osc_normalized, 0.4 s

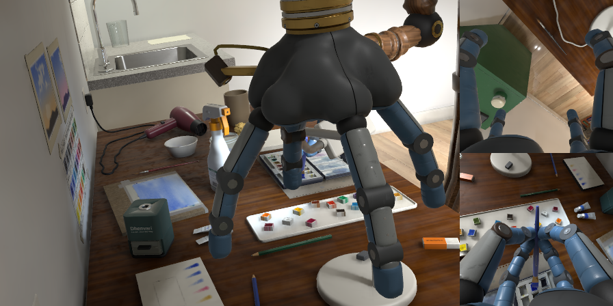R 487 49 124, 35 69 -63, 60 -68 -42, 8, tips 0 -14 177, 14 2 177, 2 14 177, -13 -2 176. L 681 661 288, 0 0 -100, 0 -100 0, 195, tips 0 110 179, 110 0 179, 0 -110 179, -110 0 179. Base. Camera 848 1082 526, -17 -93 -34, -97 22 -12

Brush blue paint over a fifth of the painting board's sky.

[0.022, -0.009, -0.002, 0.000, 0.000, 0.000, 1.00, 0.000, 0.000, 0.000, 0.000, 0.003, -0.006, 0.000, 0.000, 0.000, 0.000, 0.000, 0.000, -0.004, 0.000, 0.003, 0.000, 0.000, 0.000, -1.00, 0.000, 0.000, 0.000, 0.000, 0.000, 0.000, 0.000, 0.000, 0.000, 0.000, 0.000, 0.000, 0.000, 0.000, 0.000]
